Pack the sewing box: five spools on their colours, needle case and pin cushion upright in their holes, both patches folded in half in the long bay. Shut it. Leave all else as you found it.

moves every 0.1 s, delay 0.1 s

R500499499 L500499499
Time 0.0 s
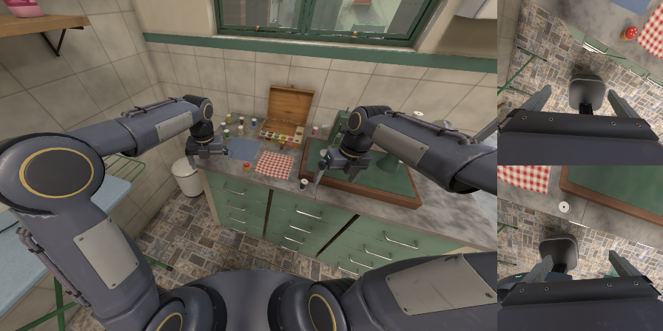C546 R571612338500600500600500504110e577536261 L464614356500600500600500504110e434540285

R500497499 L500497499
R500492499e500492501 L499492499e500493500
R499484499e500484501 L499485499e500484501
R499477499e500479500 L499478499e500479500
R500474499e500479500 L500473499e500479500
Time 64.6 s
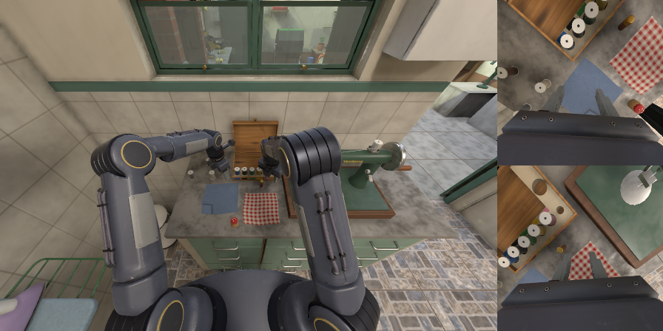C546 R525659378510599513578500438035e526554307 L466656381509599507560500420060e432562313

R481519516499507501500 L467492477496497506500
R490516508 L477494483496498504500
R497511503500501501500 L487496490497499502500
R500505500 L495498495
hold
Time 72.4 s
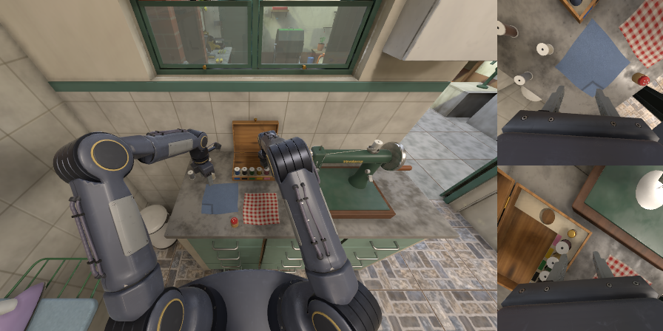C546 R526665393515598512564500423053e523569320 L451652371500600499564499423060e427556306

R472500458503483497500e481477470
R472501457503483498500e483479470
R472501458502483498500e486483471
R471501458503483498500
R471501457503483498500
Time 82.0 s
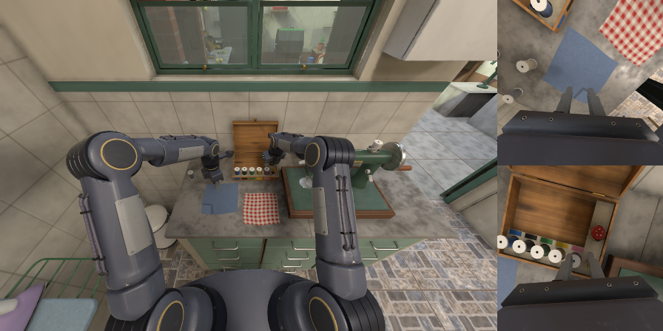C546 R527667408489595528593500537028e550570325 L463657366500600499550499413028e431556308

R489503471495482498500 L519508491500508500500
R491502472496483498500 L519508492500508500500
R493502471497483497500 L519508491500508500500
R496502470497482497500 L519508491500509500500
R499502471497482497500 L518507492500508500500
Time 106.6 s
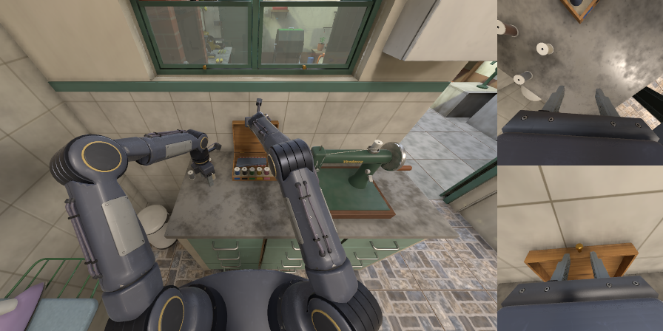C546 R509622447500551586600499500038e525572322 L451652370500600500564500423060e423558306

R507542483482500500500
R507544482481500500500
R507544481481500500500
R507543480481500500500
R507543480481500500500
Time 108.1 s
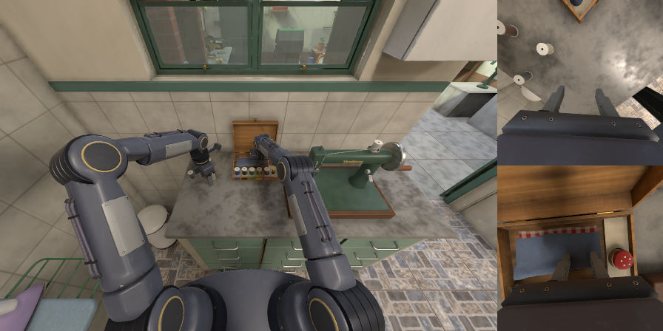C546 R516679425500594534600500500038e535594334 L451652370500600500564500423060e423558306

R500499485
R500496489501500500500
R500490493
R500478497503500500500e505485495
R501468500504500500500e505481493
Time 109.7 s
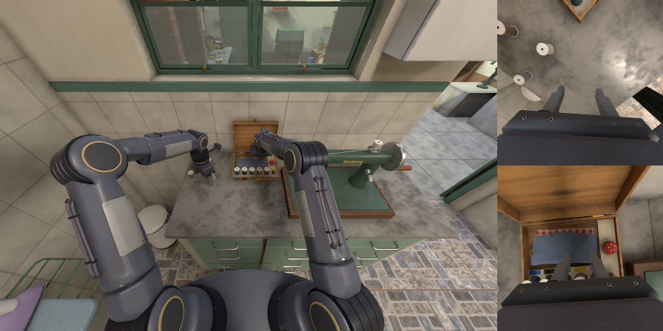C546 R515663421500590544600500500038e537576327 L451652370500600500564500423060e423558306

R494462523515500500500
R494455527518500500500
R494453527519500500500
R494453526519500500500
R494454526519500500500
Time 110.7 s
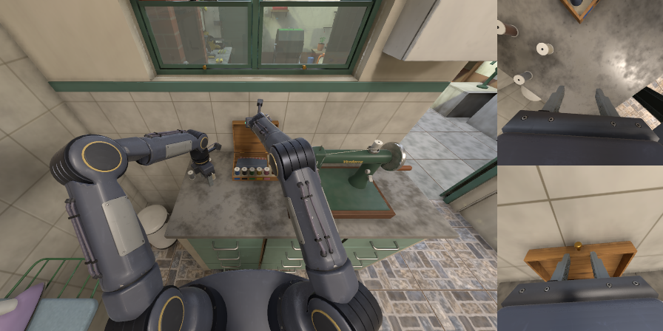C546 R509621447500549587600500500038e526570321 L451652370500600500564500423060e423558306

hold
hold
hold
hold
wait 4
R501502503
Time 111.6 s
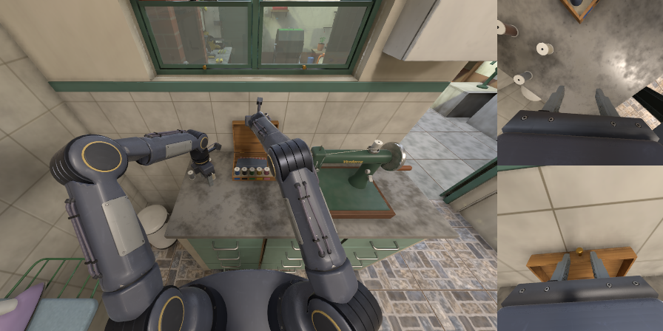C546 R509619448500547588600500500038e524571321 L451652370500600500564500423060e423558306

R501505509
R501507514
R500508515
R501507513500500499500
R501505510
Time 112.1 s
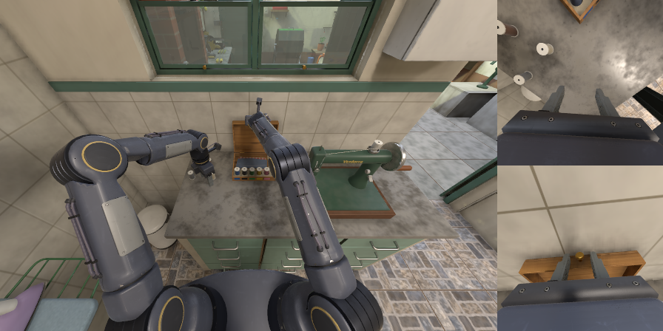C546 R509623455500547588600500500038e526579326 L451652370500600500564500423060e423558306

R501502504500500500500
R501500500
hold
R501499498500500500476
hold
hold
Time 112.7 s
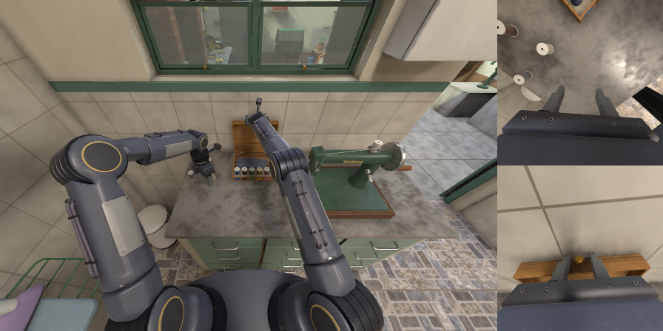C546 R509624457500547588600499500038e527584329 L451652370500600500564500423060e423558306

hold
hold
hold
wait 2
R501499489499500500500
R500498478497500500500
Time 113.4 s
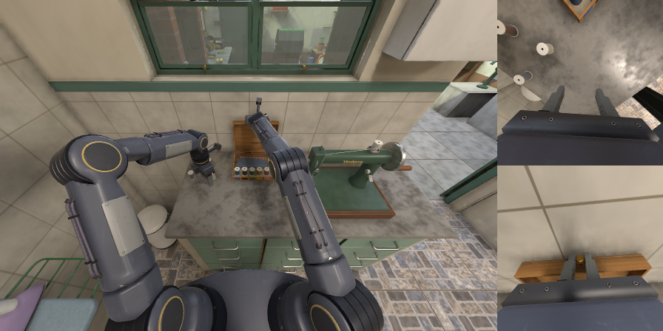C546 R509624457500547588600499500017e527584329 L451652370500600500564500423060e423558306

R500499465494500500500
R501501456492500500500
R501505451491500500500
R501510449491501500500
R501515451491501500500
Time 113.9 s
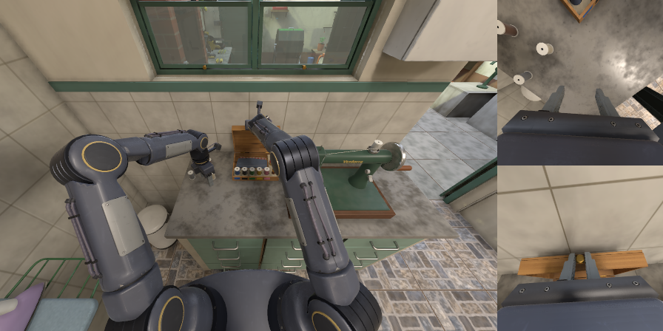C546 R509624438500556583600500500018e525565317 L451652370500600500564500423060e423558306

R501519453491500500500
R501524454491500500500
R501527457491500500500
R501532459491500500500
R501535463491500500500
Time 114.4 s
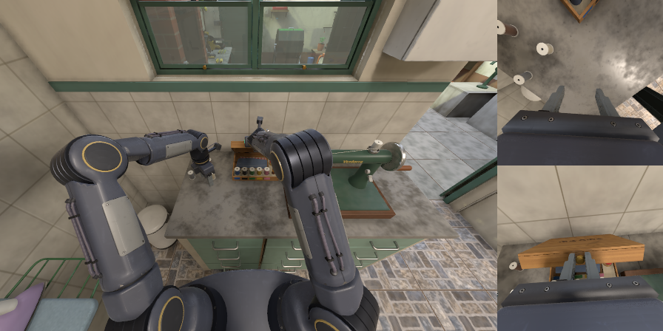C546 R509635413500569573600500500018e523553305 L451652370500600500564500423060e423558306

R501538468491500500500
R501541471492500500500
R501543475492501500500
R501542480492501500500
R501536485493500500500
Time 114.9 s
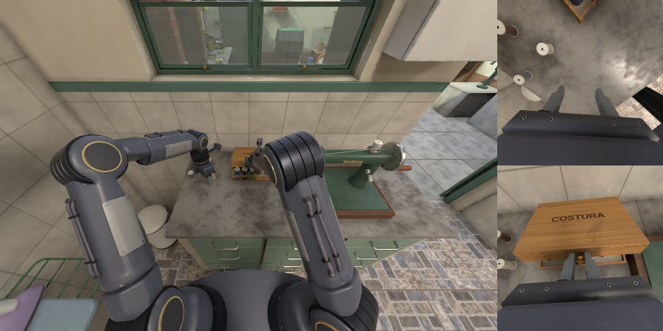C546 R509657397500579561600500500018e519555305 L451652370500600500564500423060e423558306

R501529490494500500500
R501520493496500500500
R501512496498500500500
R500507497
R500504498499500500500
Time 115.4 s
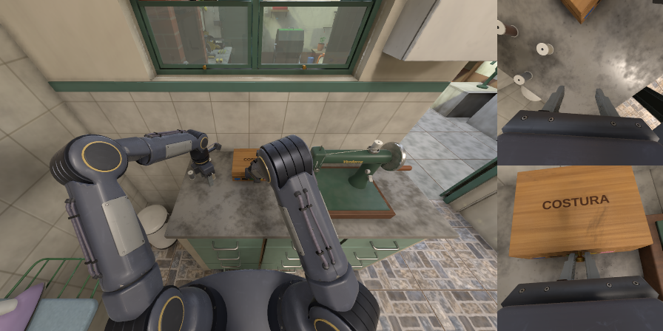C546 R509671392500584554600500500017e518561311 L451652370500600500564500423060e423558306

R500502498
R500503498499500500500
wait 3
R501499499500500500500
hold
hold
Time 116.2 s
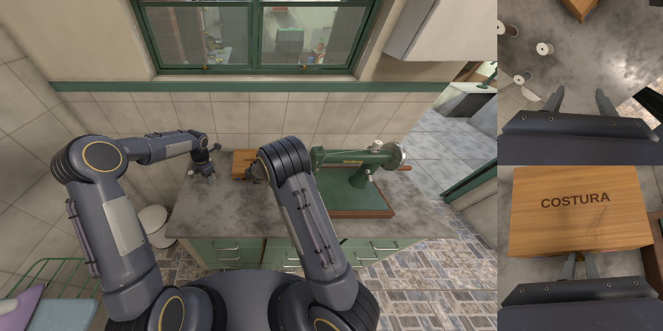C546 R509673392501584554600500499017e518562311 L451652370500600500564500423060e423558306

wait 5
R501499499500500500520
hold
hold
hold
R500498498500500500540
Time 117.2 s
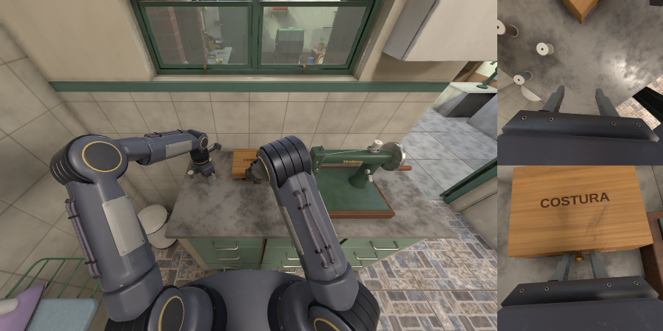C546 R510673392501585553600500499037e518562312 L451652370500600500564500423060e423558306

R499492493499500500540
R500484488499500500528
R504475484
R509468482
R518462481
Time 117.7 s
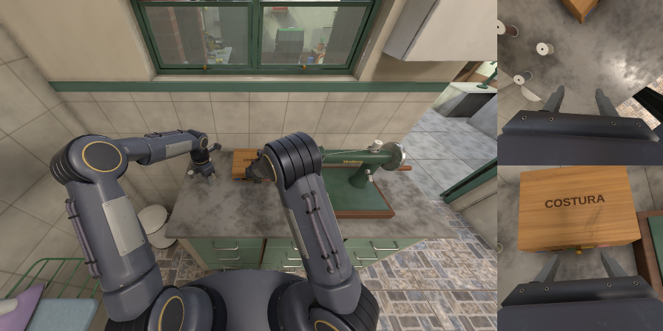C546 R510665387501585553600500499079e520557307 L451652370500600500564500423060e423558306

R527461482
R531463485
R530466487500500500500
R523475490
R514484493
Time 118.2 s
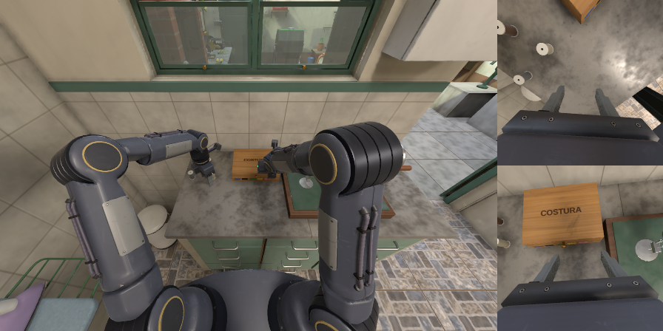C546 R524645379500585553600500500079e536542294 L451652370500600500564500423060e423558306

R506492496
R502497498
hold
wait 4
R499499500
hold
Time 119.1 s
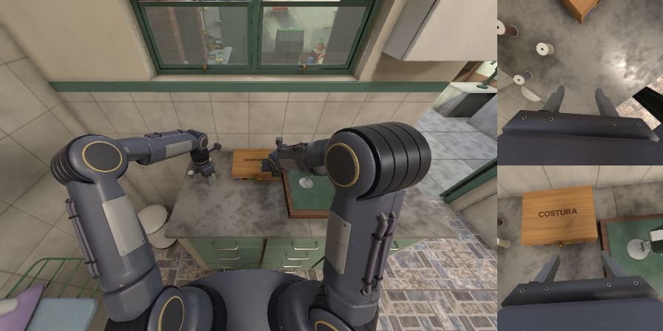C546 R527642378501585553600500500079e541540291 L451652370500600500564500423060e423558306

hold
hold
hold
hold
hold
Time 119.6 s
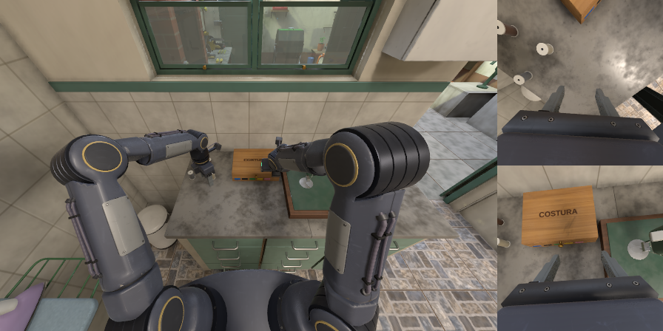C546 R526642378501585553600500500079e541540291 L451652370500600500564500423060e423558306

hold
hold
hold
hold
hold
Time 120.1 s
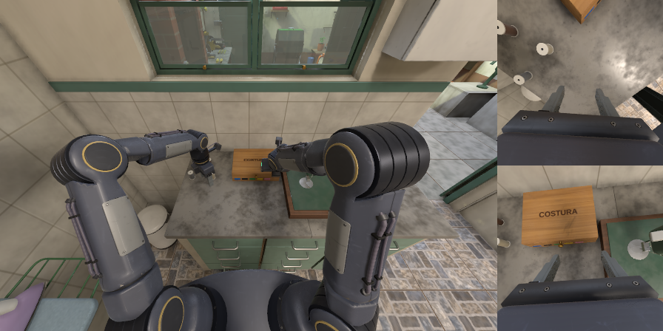C546 R526642378501585553600500500079e541540291 L451652370500600500564500423060e423558306

done
